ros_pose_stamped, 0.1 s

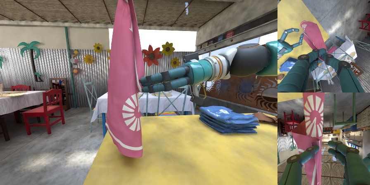R 447 -22 1078, 7 97 -24, -100 7 0, 22, tips 0 -20 145, 12 19 147, -12 19 147. L 472 32 1317, 46 15 -88, 55 72 42, 0, tips 0 1 145, 12 -2 147, -12 -4 147. Base. Head 0 10. Camera 201 0 1098, 98 0 -17, 0 -100 0
right_pose: {position: {x: 0.4465, y: -0.0224, z: 1.0783}, orientation: {x: -0.537, y: 0.574, z: 0.421, w: 0.453}}
right_gripper: {position: 0.0222}
right_thumb: {thumb_x: 0.0000, thumb_y: -0.0204, thumb_z: 0.1455}
right_index: {index_x: 0.0115, index_y: 0.0188, index_z: 0.1466}
right_middle: {middle_x: -0.0115, middle_y: 0.0190, middle_z: 0.1468}
left_pose: {position: {x: 0.4719, y: 0.0321, z: 1.3167}, orientation: {x: 0.339, y: 0.907, z: 0.157, w: 0.193}}
left_gripper: {position: 0.0000}
left_thumb: {thumb_x: 0.0000, thumb_y: 0.0015, thumb_z: 0.1451}
left_index: {index_x: 0.0115, index_y: -0.0020, index_z: 0.1468}
left_middle: {middle_x: -0.0115, middle_y: -0.0041, middle_z: 0.1469}
base: {forward: 0.0000, left: 0.0000, turn_left: 0.000}
head: {pan: 0.000, tilt: 0.175}

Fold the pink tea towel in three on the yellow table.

right_pose: {position: {x: 0.4462, y: -0.0220, z: 1.0785}, orientation: {x: -0.537, y: 0.574, z: 0.420, w: 0.453}}
right_thumb: {thumb_x: 0.0000, thumb_y: -0.0200, thumb_z: 0.1461}
right_index: {index_x: 0.0115, index_y: 0.0186, index_z: 0.1470}
right_middle: {middle_x: -0.0115, middle_y: 0.0193, middle_z: 0.1469}
left_pose: {position: {x: 0.4720, y: 0.0324, z: 1.3170}, orientation: {x: 0.339, y: 0.907, z: 0.157, w: 0.193}}
left_thumb: {thumb_x: 0.0000, thumb_y: -0.0235, thumb_z: 0.1289}
left_index: {index_x: 0.0115, index_y: 0.0187, index_z: 0.1354}
left_middle: {middle_x: -0.0115, middle_y: 0.0159, middle_z: 0.1360}
base: {forward: 0.0002, left: 0.0001, turn_left: 0.000}
